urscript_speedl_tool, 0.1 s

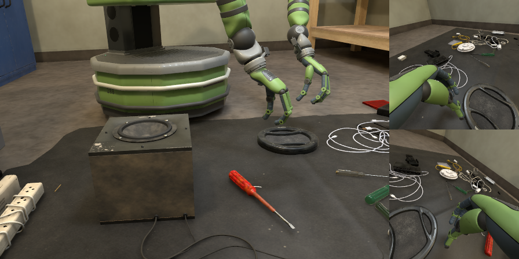R 225 322 918, 5 99 14, 64 8 -77, 35, tips 16 17 147, 23 66 143, 6 66 144. L 391 319 1104, -33 90 -29, -82 -11 57, 36, tips 15 -15 147, 23 -67 144, 6 -66 144. Camera 453, -1 36 93, 100 4 0

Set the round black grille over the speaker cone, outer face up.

speedl(in_tool([-0.016, 0.001, 0.092, 0.00, 0.00, 0.00]), a=5) # right
rq_move(181) # right
set_thumb([0.000, 0.000, 0.000]) # right
set_index([0.000, 0.000, 0.000]) # right
set_middle([0.000, 0.000, 0.000]) # right
speedl(in_tool([-0.035, -0.005, 0.089, 0.00, 0.00, 0.00]), a=5) # left
rq_move(178) # left
set_thumb([0.000, 0.000, 0.000]) # left
set_index([0.000, 0.000, 0.000]) # left
set_middle([0.000, 0.000, 0.000]) # left
